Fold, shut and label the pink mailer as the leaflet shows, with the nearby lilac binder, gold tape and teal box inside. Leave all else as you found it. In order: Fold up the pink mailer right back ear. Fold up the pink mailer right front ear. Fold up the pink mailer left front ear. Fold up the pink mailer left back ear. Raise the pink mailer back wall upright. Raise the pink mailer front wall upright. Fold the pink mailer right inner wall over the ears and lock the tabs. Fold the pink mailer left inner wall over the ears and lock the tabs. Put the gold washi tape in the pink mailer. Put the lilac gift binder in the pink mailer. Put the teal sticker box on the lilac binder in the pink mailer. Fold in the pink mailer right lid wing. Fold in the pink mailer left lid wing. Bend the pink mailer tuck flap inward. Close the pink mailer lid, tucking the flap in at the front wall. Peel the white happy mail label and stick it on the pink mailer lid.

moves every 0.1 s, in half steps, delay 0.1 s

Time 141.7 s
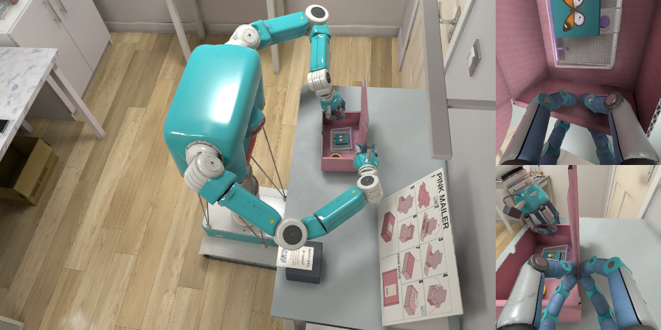C557 R565803453510535593568566468006t500490617i509500617m500509617r490500617e496785370 L550823508538592496427527437011t500512622i512500622m500488623r488500622e530768582

R494498500t500484506i518500506m500517506r484500506 Li471497479r529497479
R494498491t500485505i519500506m500518506r482500506 Lt500491495i484498491m500517491r516498491
R496498479t500490503i513500504m500513503r490500503 Lt500499500i499500500m500501500r501500500
R496498465t500493502i504500501m500504501 Lt500501500i501500500m500498500r499500500
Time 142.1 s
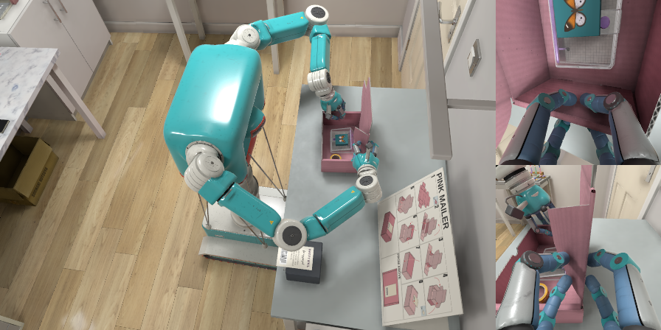C557 R564803453510535593568566468035t500475623i523500622m500523623r477500623e495786369 L550823508538592495427527437011t500512622i512500622m500488623r488500622e531768582

R493498453 Lt500502500i503500500m500497500r497500500
R489500449496502499500t500504498i494500498m500494498r505500498 Lt500504500i503500500m500497500r497500500
R483500452490502499500t500514495i484500494m500484494r515500494 Lt500507500i507500500m500492500r492500500
R475498460483502497500t500521491i475500488m500475488r525500488 L493488501t500509500i508500500m500492500r491500500
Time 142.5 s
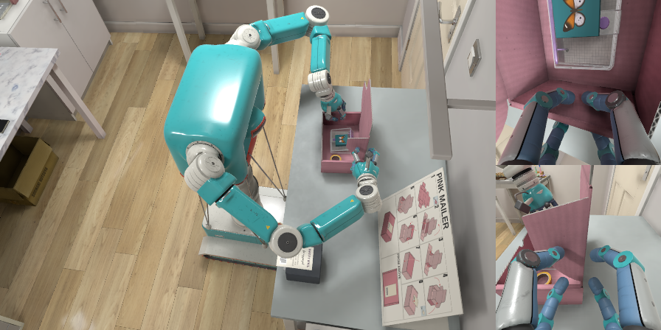C557 R563803443510535593568566467044t500469624i527500623m500527623r474500623e491785364 L550824508537593496427526437017t500515623i515500623m500484623r485500623e530768582

R468498473476504496500t500501500i499500500m500499500r501500500e480462455 L484466501t500508500i507500500m500494500r494500500
R465500481470506496500t500503499i495500499m500495499r505500499e483450455 L479446507497500500500t500507500i507500500m500494500r493500500
R462500487466506494500t500492505i514500507m500514507r486500507 L479438515493500501500t500512500i513500500m500487500r487500500
R459502493466506494500i510500504m500510504 L490446530484502507500t500515500i517500500m500483500r483500500
